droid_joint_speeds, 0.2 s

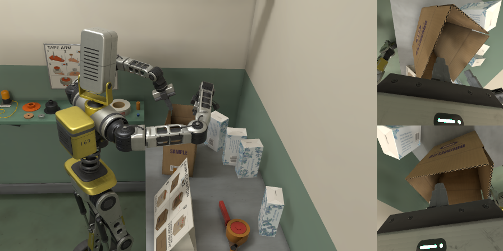R joints 94 35 -81 80 103 -81 98, 539 -112 365, 10 40 -91, -78 -54 -32, 0. L joints 102 26 -89 102 89 -74 134, 464 2 365, 29 -28 -92, 76 -51 40, 0. Torso joints 482. Base. Camera -600 -1293 1400, 56 61 -56, 76 -65 7

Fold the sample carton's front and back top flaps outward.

[-0.20, 0.03, -0.04, 0.07, -0.14, 0.18, -0.07, 1.00, -0.18, 0.00, -0.13, 0.12, -0.27, 0.13, 0.11, 1.00, 0.001, 0.000, 0.000, 0.00]
